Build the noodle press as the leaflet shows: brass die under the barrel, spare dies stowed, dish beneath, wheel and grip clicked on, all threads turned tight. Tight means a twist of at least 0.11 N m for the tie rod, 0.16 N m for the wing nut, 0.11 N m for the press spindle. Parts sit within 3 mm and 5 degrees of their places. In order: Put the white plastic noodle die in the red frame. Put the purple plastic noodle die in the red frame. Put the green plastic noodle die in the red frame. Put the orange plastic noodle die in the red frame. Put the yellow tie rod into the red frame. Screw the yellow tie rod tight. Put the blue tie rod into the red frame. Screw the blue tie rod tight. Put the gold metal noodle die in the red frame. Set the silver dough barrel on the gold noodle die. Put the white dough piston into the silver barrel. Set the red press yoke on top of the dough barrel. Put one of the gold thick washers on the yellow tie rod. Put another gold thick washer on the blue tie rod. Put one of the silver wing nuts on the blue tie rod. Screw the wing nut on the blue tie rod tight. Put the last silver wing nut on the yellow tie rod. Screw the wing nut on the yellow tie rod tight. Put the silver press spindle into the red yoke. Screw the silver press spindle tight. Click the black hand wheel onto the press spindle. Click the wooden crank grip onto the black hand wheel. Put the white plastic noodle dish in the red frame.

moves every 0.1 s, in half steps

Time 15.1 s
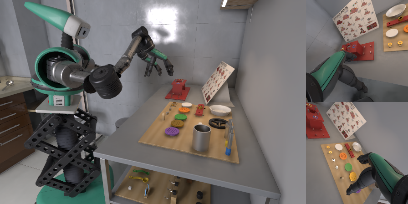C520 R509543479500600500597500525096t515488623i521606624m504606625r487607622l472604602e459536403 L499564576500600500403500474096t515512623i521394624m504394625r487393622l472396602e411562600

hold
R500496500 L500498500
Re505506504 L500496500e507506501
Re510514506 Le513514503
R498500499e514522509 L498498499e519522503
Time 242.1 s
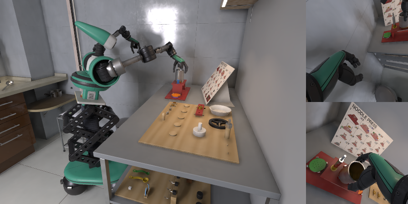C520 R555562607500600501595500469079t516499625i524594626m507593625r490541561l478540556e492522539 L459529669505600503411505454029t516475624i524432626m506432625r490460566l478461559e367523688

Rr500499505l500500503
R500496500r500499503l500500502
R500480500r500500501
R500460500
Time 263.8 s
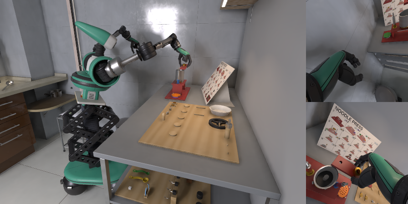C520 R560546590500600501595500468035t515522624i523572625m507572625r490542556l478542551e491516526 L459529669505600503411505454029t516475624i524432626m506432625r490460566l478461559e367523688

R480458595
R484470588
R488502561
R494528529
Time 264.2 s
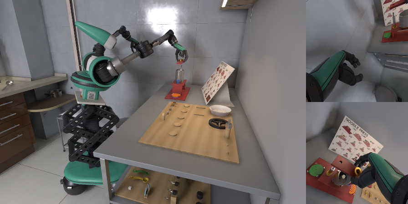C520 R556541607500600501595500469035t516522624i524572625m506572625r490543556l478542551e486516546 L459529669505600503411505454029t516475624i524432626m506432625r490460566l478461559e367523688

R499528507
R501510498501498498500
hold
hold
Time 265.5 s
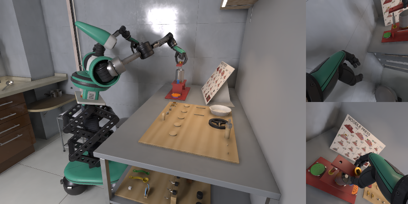C520 R556546608501600500595499470035t516522624i524572625m506572625r490543556l478542551e487517544 L459529669505600503411505454029t516475624i524432626m506432625r490460566l478461559e367523688

R497510497
R498506499
R498506499
R498506499
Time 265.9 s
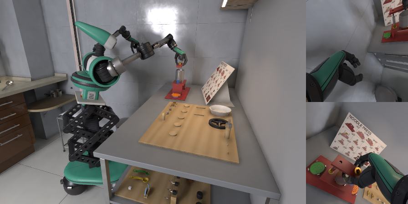C520 R556548608500600500596500471035t516522624i524572625m506572625r490543556l478542551e488518544 L459529669505600503411505454029t516475624i524432626m506432625r490460566l478461559e367523688

R498506499t500520495
R498506499
R498504499
hold
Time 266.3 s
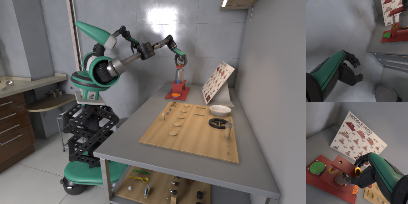C520 R556549608500600499596500471035t515522624i524572625m506572625r490543556l478542551e488518543 L459529669505600503411505454029t516475624i524432626m506432625r490460566l478461559e367523688

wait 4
R500498500
hold
hold
hold
R498510499
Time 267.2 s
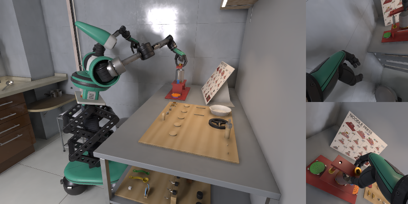C520 R556550608500600500596500470035t515522624i524572625m506572625r490543556l478542551e489518543 L459529669505600503411505454029t516475624i524432626m506432625r490460566l478461559e367523688

R498522499
R500528497501502498500
R500524500
R498514499
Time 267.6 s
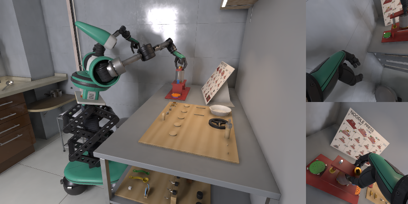C520 R556556608501600500595499470035t515522624i524572625m506572625r490543556l478542551e490520541 L459529669505600503411505454029t516475624i524432626m506432625r490460566l478461559e367523688

R498504499
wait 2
R500500500t500510498i499495499m500494498
Rt500499500i500499500m500499500
Ri500501500m500501500
Rt500499500i500502500m500502500
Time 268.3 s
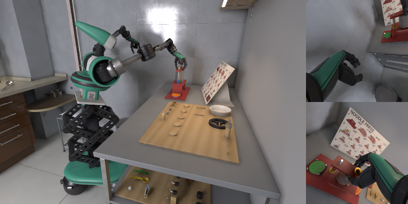C520 R556556608501600500595499470038t515520624i524572625m506572625r490543556l478542551e490520541 L459529669505600503411505454029t516475624i524432626m506432625r490460566l478461559e367523688

Rt500499500i500503500m500502500
Rt500498500i500503500m500503500
R498498499t500496500i500504500m500504500r500500503l501498502
Rr500499504l501498503
Rm500502500r500497504l500498506
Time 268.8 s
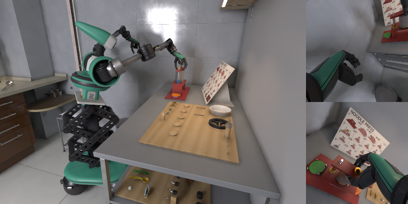C520 R556556608501600500595499470046t515516624i524577625m506577625r490542559l479540553e490520541 L459529669505600503411505454029t516475624i524432626m506432625r490460566l478461559e367523688

Rr500498505
Rr500499505
Rr500501503l501500502
R500492500r500500502
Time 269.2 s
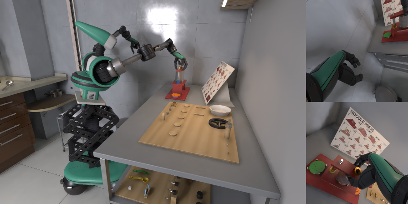C520 R556556608501600500595499470048t515515624i524578625m506578625r490540564l478539558e490520541 L459529669505600503411505454029t516475624i524432626m506432625r490460566l478461559e367523688

R500478500r500500502l501500502
R500466500l500500501
R498462499
R497470500
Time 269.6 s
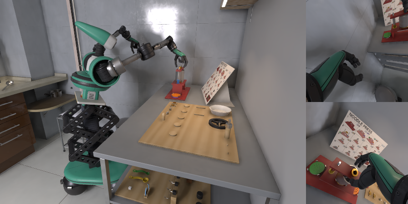C520 R556550607501600500595499470048t515515624i524578625m506578625r490540566l479539560e489518542 L459529669505600503411505454029t516475624i524432626m506432625r490460566l478461559e367523688

hold
R500496500
hold
hold
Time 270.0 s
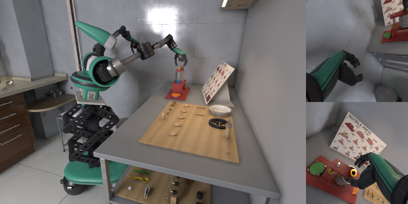C520 R556548608501600500595499470048t515515624i524578625m506578625r490540566l479539560e488518543 L459529669505600503411505454029t516475624i524432626m506432625r490460566l478461559e367523688

Rt500499500i500502500
Rt500493501i498509501m499489495
Rt500484501i495518501m499474480
Rt500477499i494522499m500469461
Rt500480498i494517497m501480459
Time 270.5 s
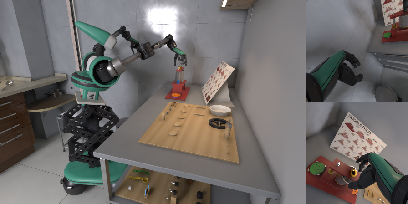C520 R556548608501600500595499470060t515499625i519597626m505551602r490540566l479539560e488518543 L459529669505600503411505454029t516475624i524432626m506432625r490460566l478461559e367523688

Rm501493473
Ri498503499m501499490
Rm500500496
Rm500500498
